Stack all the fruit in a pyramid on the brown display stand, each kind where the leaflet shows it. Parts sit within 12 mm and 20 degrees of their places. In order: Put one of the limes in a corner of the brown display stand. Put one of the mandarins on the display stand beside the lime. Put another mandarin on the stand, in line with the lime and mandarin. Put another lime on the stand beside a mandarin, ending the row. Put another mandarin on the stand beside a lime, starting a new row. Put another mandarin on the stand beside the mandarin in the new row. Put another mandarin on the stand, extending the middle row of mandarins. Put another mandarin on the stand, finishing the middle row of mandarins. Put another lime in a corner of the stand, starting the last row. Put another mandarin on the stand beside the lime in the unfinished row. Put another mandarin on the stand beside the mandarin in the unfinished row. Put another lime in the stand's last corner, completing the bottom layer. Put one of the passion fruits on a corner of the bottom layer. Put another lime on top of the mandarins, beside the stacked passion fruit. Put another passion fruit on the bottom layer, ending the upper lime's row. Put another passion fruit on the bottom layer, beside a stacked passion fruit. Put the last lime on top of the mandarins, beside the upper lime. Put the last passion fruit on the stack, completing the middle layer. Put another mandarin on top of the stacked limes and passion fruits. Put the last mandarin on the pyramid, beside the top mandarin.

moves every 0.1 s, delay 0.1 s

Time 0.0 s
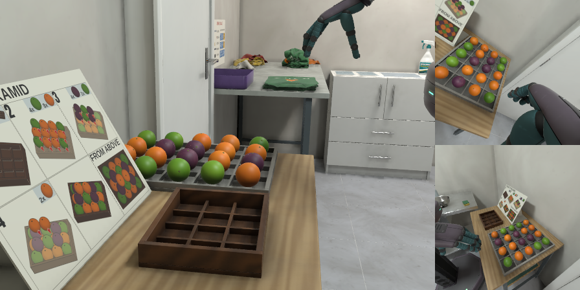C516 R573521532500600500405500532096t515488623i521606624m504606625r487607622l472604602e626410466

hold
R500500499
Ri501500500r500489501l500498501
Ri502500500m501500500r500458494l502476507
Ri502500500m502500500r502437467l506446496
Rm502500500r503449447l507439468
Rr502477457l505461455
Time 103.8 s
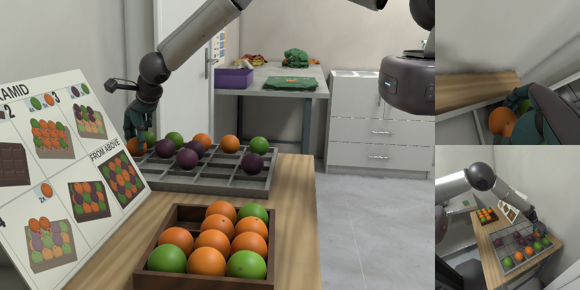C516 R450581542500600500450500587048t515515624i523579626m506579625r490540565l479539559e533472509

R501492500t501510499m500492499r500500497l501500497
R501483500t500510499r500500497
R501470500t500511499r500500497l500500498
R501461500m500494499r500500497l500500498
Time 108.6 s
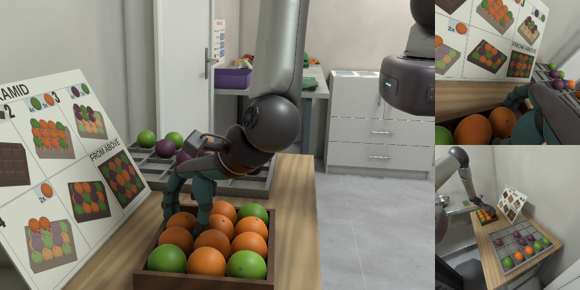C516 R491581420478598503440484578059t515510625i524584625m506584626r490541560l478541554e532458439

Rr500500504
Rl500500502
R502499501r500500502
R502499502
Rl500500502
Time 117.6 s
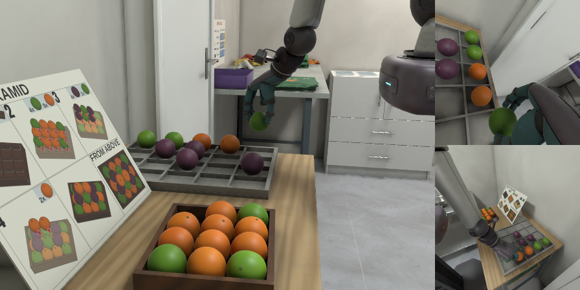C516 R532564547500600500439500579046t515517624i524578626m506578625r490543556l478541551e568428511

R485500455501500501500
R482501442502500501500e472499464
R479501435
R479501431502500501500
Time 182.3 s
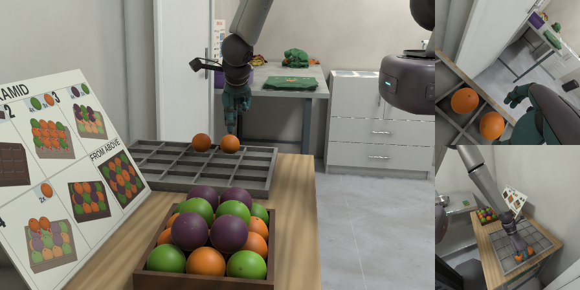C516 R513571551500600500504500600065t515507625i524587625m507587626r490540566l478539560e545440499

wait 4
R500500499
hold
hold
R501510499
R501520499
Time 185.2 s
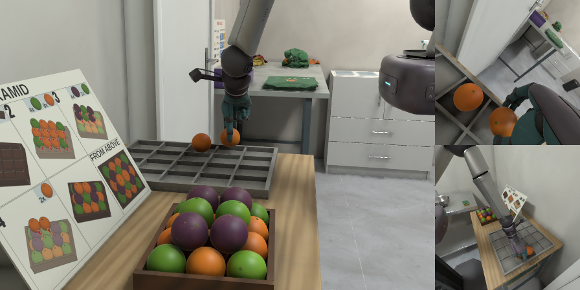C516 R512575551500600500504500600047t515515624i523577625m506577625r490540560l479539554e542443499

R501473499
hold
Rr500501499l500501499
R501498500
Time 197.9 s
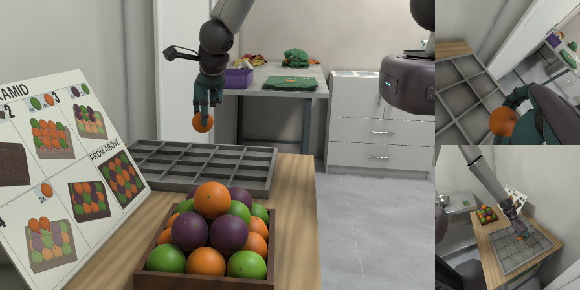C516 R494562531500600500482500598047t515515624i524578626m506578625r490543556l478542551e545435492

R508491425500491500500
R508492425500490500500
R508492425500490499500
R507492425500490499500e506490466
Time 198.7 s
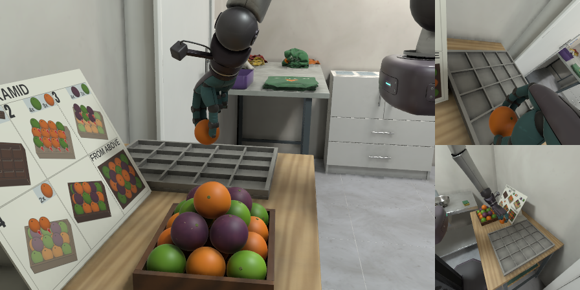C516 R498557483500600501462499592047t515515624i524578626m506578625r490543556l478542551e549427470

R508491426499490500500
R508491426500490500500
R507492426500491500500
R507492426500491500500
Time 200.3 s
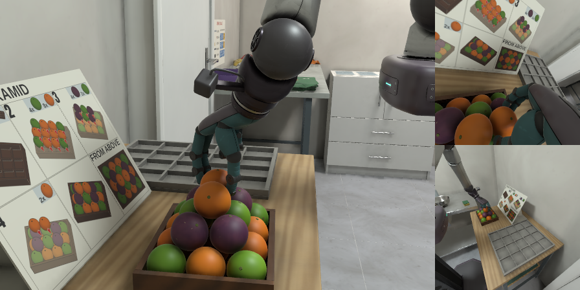C516 R504563418500600500439500579049t515514625i524578626m506578625r490543556l478542551e545437440

Rt500495500i500506500m500506500r500499502l500499502
Rt500496500r500497503l500499504
Rt500499500m500502500r500498506l500499503
Rr500499504l501499505
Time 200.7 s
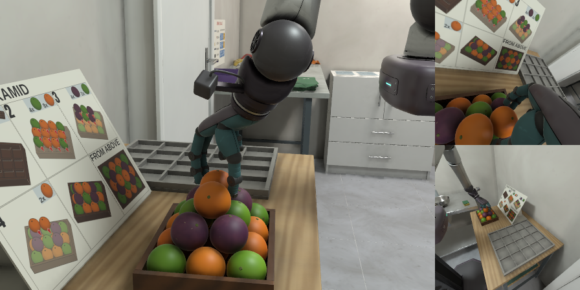C516 R503563418500600500439500579060t515509625i524584626m506584625r490540558l478540554e545437440

hold
Rr500500502l501499504
R501499501r500500502l500500502
R501499502r500500502
Rr500500502l500500501
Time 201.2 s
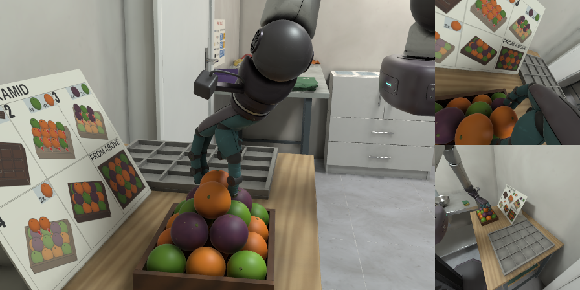C516 R503563418500600500439500579059t515510625i524584626m506584625r490540563l479539559e545437440

Rr500500502
Rr500500502
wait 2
R501485500
R503471501t500493500i500506500m500507500
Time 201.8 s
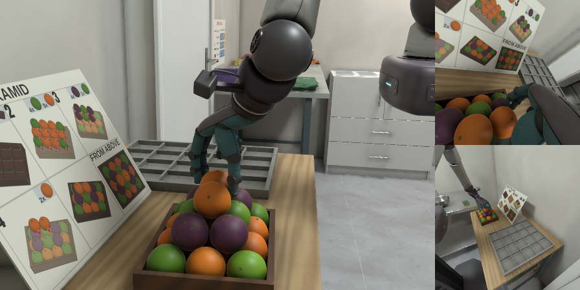C516 R503563418500600500439500579059t515510625i524584626m506584625r490540566l479539560e545437440

R511454505t500485500i500514500m500514500
R522447511m500513500
R538452519
R551462525
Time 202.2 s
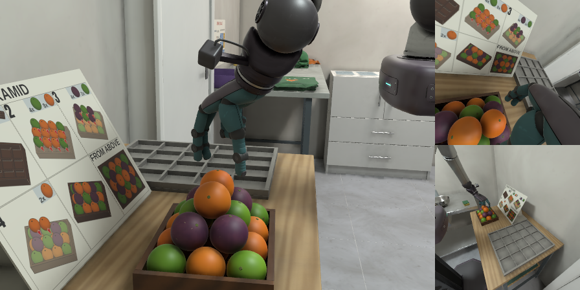C516 R505554419500600500439500579079t515500625i524594626m506594626r490540566l479539560e551429445

R559475529
R560484529
R552491526
R541494521
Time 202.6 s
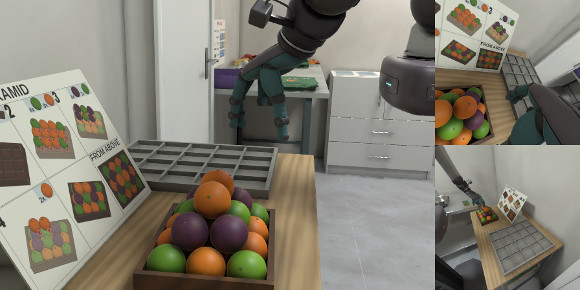C516 R522542427500600500439500579088t515495625i524598626m506598625r490540566l479539560e564418452

R526497513
R514498507
hold
hold
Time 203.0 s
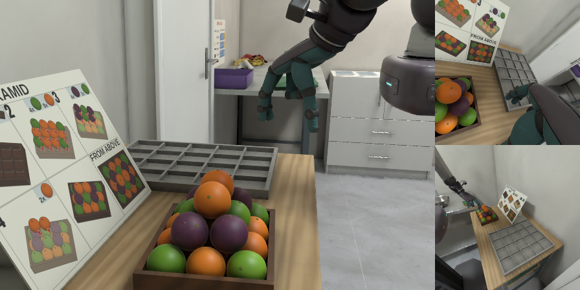C516 R533540432500600500439500579088t515495625i524598626m506598625r490540566l479539560e571414454

hold
hold
hold
hold
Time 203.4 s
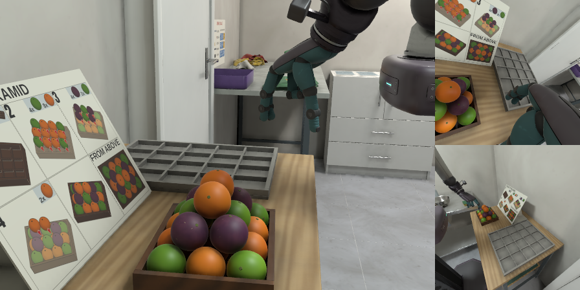C516 R533540432500600500439500579088t515495625i524598626m506598625r490540566l479539560e571414454

hold
hold
hold
hold
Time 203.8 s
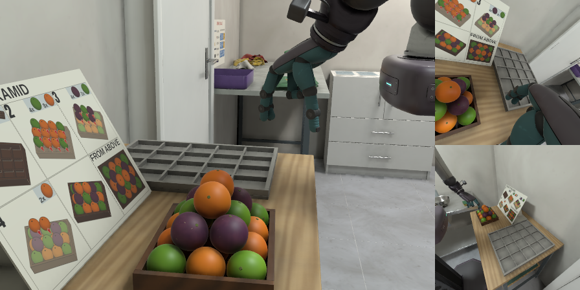C516 R533540432500600500439500579088t515495625i524598626m506598625r490540566l479539560e571414454

done
